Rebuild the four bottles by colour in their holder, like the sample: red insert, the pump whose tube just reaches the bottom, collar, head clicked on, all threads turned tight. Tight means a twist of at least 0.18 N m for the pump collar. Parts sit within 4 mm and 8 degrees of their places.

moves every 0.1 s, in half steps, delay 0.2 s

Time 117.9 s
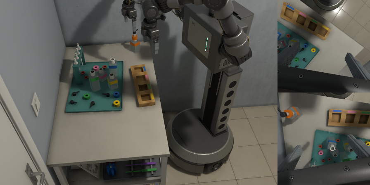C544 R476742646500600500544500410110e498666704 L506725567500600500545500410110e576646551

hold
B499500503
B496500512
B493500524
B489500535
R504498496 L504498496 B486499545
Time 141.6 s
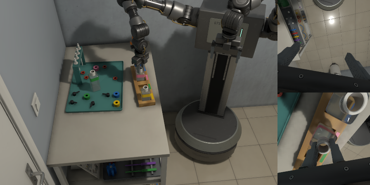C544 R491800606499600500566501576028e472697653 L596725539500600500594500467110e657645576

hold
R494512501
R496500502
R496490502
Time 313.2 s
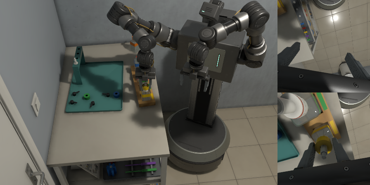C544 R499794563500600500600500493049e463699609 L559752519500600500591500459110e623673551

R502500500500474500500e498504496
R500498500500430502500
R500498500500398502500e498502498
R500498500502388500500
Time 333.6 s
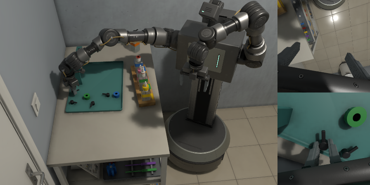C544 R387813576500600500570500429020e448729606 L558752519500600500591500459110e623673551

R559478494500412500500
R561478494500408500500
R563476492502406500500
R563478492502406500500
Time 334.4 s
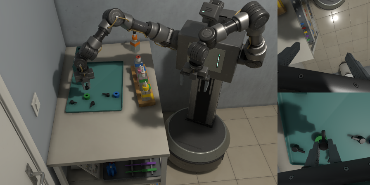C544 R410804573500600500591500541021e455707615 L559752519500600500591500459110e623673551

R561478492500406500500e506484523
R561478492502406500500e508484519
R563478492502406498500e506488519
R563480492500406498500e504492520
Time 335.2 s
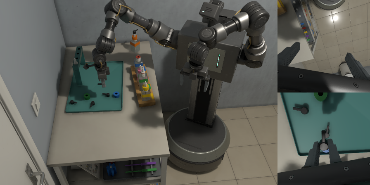C544 R439794570500600500464500593021e459699627 L559752519500600500591500459110e623673551

R563478492500406500500e510488505
R561480494502406498500e504494502
R561478492502406498500e506492499
R563480492500406498500e504496498
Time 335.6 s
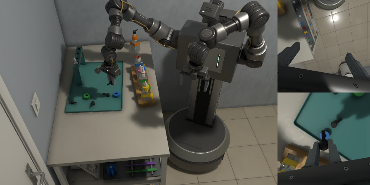C544 R451790569499600500416500554020e460697628 L559752519500600500591500459110e623673551

R563478492500406500500e508492497
R563478492500406500500e507494495
R563478492500406498500e507492491
R561480492500406498500e509490489
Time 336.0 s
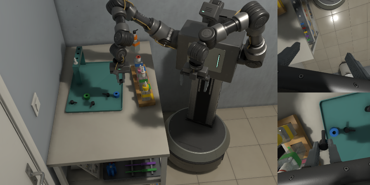C544 R466785567499600500403499477020e462695627 L559752519500600500591500459110e623673551

R561480492500406500500e508494485
R563478492500406500500e512490483
R563478492502406500500e512490481
R563478492502406500500e512492479
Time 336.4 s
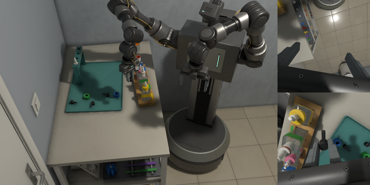C544 R478781566500600500435500424020e463694625 L559752519500600500591500459110e623673551

R561480494500410498500e516488481
R553484493500418498500e512492481
R545490494500430500500e504502478
R530510497500454500500e498510478
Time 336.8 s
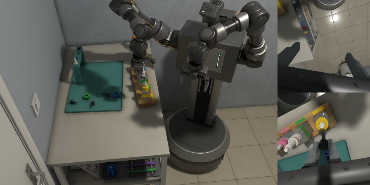C544 R493776564500600500508500400020e467691620 L559752519500600500591500459110e623672551

R514526497500476498500
R506522499500490498500
R500508500
hold
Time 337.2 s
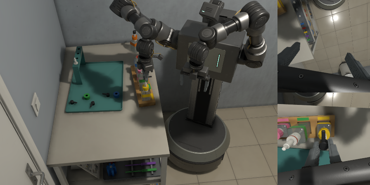C544 R499778563500600500537500407020e467693616 L559752519500600500591500459110e623673551

hold
R500508500
R498516498500502500500
R498514498
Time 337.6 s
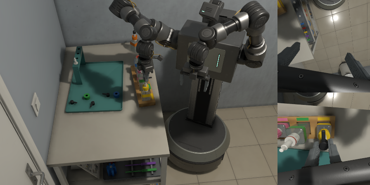C544 R499779563500600500538500407020e466693616 L559752519500600500591500459110e623673551

R500510500
R500508500
R500510500
R500518500
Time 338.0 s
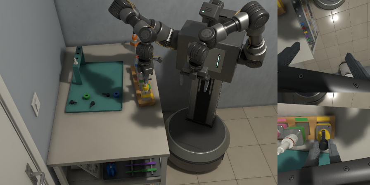C544 R499782563500600500537500407020e466694615 L559752519500600500591500459110e623673551

R500526502
R500532502
R500538502
R500536502
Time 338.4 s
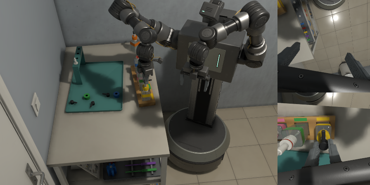C544 R499783563500600499537499407021e465695614 L559752519500600500591500459110e623673551

R498524502
R498512502
R500502502
R500492502
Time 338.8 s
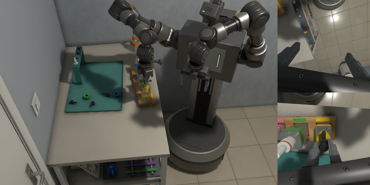C544 R499785563500600499537499407021e465695613 L559752519500600500591500459110e623673551

R500484502502500500500
R500484500
hold
hold
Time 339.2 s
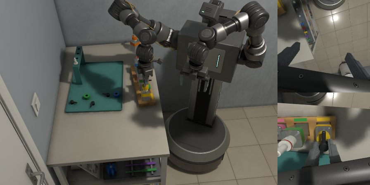C544 R498783563500600500537500407020e466694614 L558752519500600500591500459110e623673551

R500500500
hold
hold
R500508500
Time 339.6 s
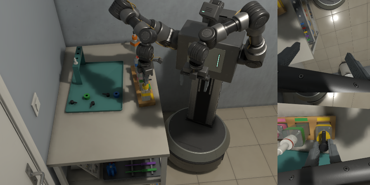C544 R499783563500600500537500407020e466694614 L559752519500600500591500459110e623673551

R500518500
R500514500
hold
hold
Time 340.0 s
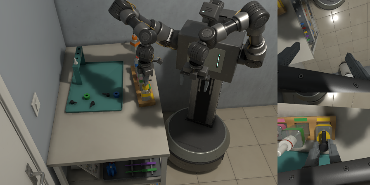C544 R499785563500600500537500407020e465695613 L559752519500600500591500459110e623673551

R500502502500500500519
hold
hold
R500502500
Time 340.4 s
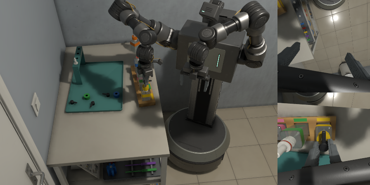C544 R499785563500600500537500407020e465695613 L559752519500600500591500459110e623673551

hold
hold
hold
hold
R500494500
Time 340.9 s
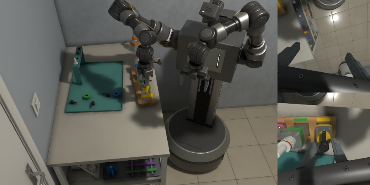C544 R499785563500600500537500407040e465695613 L559752519500600500591500459110e623673551

R500468500e503490512
R500442500e512480523
R502432500e519472528
R502436500e522474524
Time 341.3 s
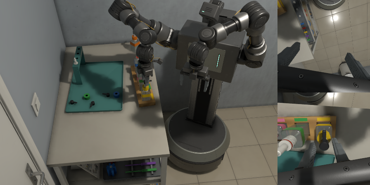C544 R498781563500600500537500407039e466693616 L559752519500600500591500459110e623672551

R500462500e513484513
hold
hold
R500502500
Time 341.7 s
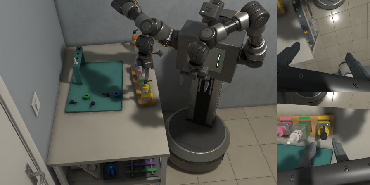C544 R499770563500600500537500407039e469689619 L559752519500600500591500459110e623673551

B500500501
B500500508
B500500521
L502500498 B500500536
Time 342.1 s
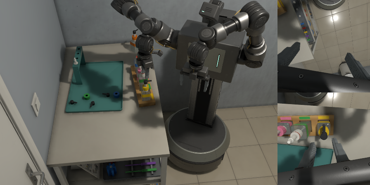C544 R499770563500600500537500407039e469689618 L559752519500600500592500460110e624673552

R502500496 B500500549
R504500496 B500500559
L504500498 B500500567
B500500572
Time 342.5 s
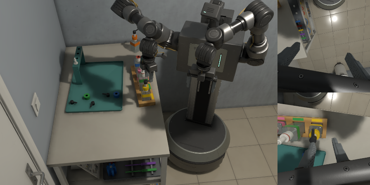C544 R507770551500600500548500412039e472689600 L572752514500600500596500471110e634673556

B500500571
B500500568
R500500500 B500500563
B500500554
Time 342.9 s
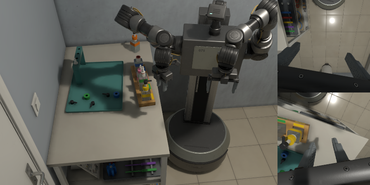C544 R523770535500600500564500423039e478689579 L594752511500600500599500489110e645673562

B500500542
B500500529
R496500502 B500500514
L496500502 B503500503
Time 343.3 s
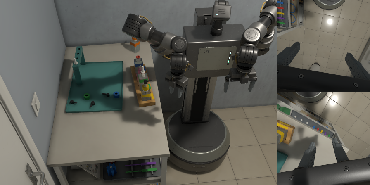C544 R539770523500600500576500435039e488689559 L613752512500600500600500506110e655673570

R496500502 B509500499
B517500499
B526500500
L503502492 B534500500
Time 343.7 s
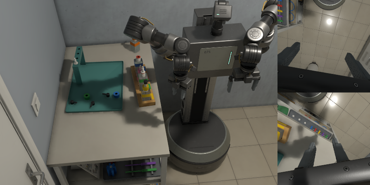C544 R541770520500600500577500437039e489689553 L615752510500600500600500509110e656673568

B541500500
R500500498 B547500500
B553500500
B558500501
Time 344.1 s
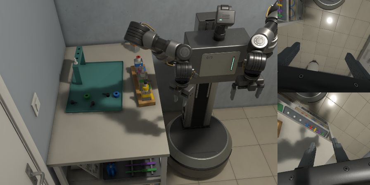C544 R543770506500600500577500437039e490689541 L617752497500600500600500509110e657673556

B563500501
B565500501
B569500500
B571500501
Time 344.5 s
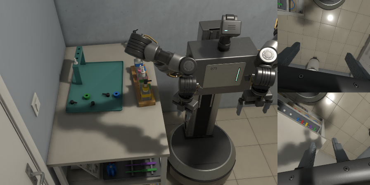C544 R546770477500600500578500437039e493689509 L620752468500600500600500509110e660673524

B571500501
B568500501
B568500500
B564500500
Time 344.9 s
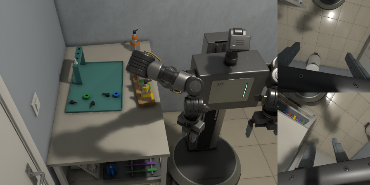C544 R548770450500600500578500437039e495689485 L622752441500600500600500509110e662673501

B561500500
B557500501
B552500501
B546500501
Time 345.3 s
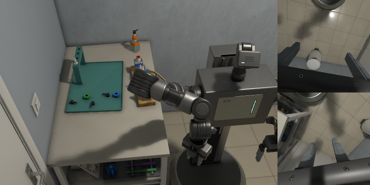C544 R551770419500600500578500437039e499689451 L625752409500600500600500509110e666673467

B538500500
B530500500
R499498506 B523500500
B515500500
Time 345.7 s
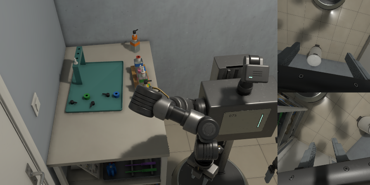C544 R553770399500600501578500437039e500689433 L627752390500600500600500509110e667673449

B507500500
B501500496
B500500489
B500500479
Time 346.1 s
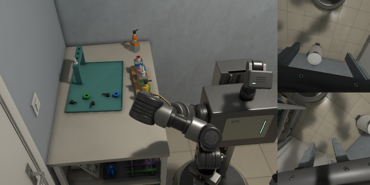C544 R554770394500600501578500437039e501689429 L628752385500600500600500509110e668673445

L496500500 B500500469
B500500460
R498500502 B500500452
B500500446
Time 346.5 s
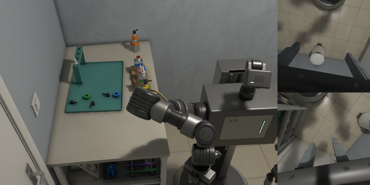C544 R548770398500600500574500433039e497689435 L621752385500600500600500504110e665673442

B500500440
R498500502 B500500434
R498500500 L498500500 B500500428
B500500423
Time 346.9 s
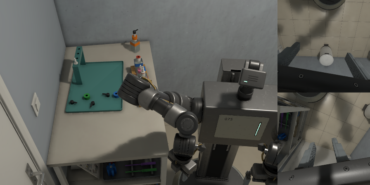C544 R530770412500600500560500420039e486689461 L599752385500600500599500485110e651673432

B500500422
B500500421
B500500419
B500500419
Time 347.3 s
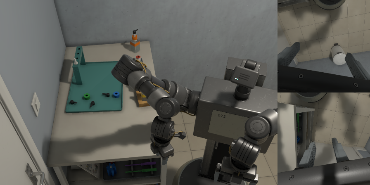C544 R512770433500600500540500408039e481689492 L573752391500600500593500462110e634673425

L500500500 B500500422
B500500424
B500500430
B500500435
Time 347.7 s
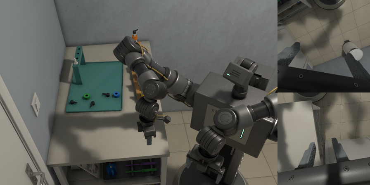C544 R499770459500600500517500401039e483689524 L548752403500600500581500441110e616673421

B500500441
L502500498 B500500447
B500500455
L502500498 B500500463
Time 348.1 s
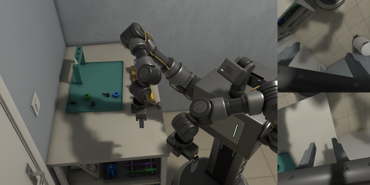C544 R493770482500600500497500400039e490689547 L531752417500600500568500427110e601673422

B500500471
R502500496 B500500481
B500500491
L502500496
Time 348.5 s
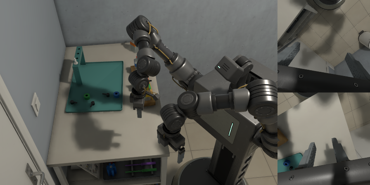C544 R492770494500600500487500401039e495689558 L523752426500600500560500420110e594673423

hold
hold
hold
R500496502500500500513
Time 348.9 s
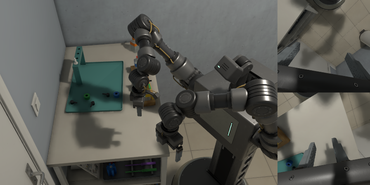C544 R492770495500600500486500401039e495689558 L522752426500600500559500419110e594673423

R498478504500502500500
R491462509500504500500
R471476525500512500500
R449504543500522500500
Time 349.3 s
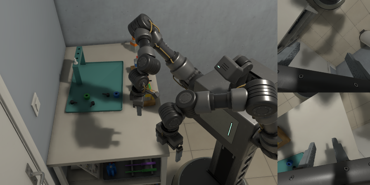C544 R492767495500600500485500401052e497687559 L522752426500600500559500419110e594673423

R427528563500530500500
R414540574500534500500e489528547
R412542580500536500500e500520542
R414540580502536502500e496522538
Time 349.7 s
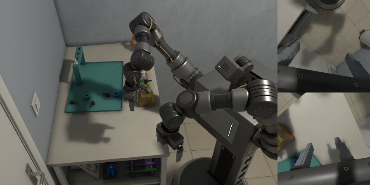C544 R482768504500600500471500404052e496691566 L523752426500600500559500419110e594673423

R414540576502536502500e491524531
R412544578500538502500e492520521
R410544579500538502500e488526519
R410542577502536502500e479534514
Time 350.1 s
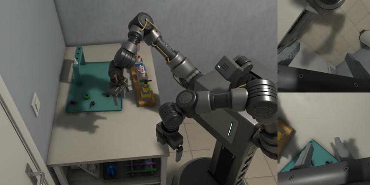C544 R463777521501600500446500416052e494696574 L523752426500600500559500419110e594673423

R410542579502536502500
R412542578500538502500e476524496
R410544577500538502500
R410542577502536502500
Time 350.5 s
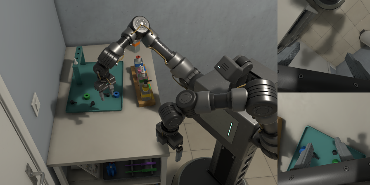C544 R441788540501600500423500437052e489704577 L522752426500600500559500419110e594673423

R410542577502536500500
R410542577500536502500
R412542574500536502500
R423542567502532502500
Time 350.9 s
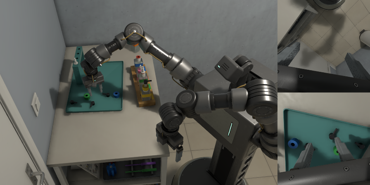C544 R424796555501600500410501457052e483710573 L522752426500600500559500419110e594673423

R445544545502522502500
R472546523500512502500e481538488
R489528507
hold
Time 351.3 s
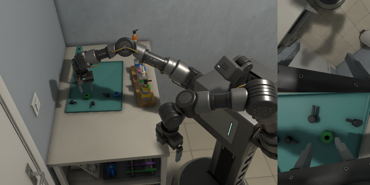C544 R408807569501600500402501480052e473725564 L522752426500600500559500419110e594673423

hold
hold
hold
hold
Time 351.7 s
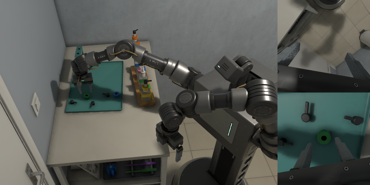C544 R407809570500600500402500480052e473725564 L522752426500600500559500419110e595673423

R500522498
R500544496
R500554496
R498546498
